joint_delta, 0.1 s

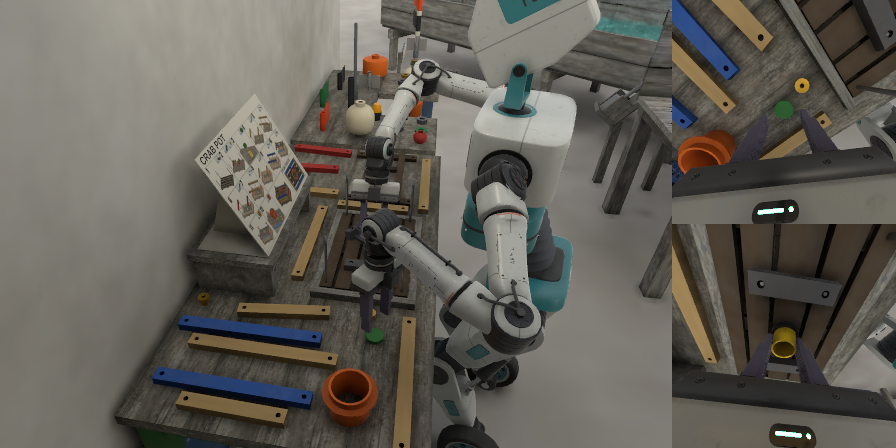R joints 102 -2 -113 90 -69 48 159, 365 150 62, -9 33 -94, -97 -25 0, 41. L joints -47 62 54 134 78 -105 5, 240 439 75, 0 0 -100, -27 -96 0, 60. Torso joints 313. Base. Camera -17 1189 900, 35 -74 -58, -91 -43 -1

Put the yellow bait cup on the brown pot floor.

R500500500500500501500494 L494495481497481518495500
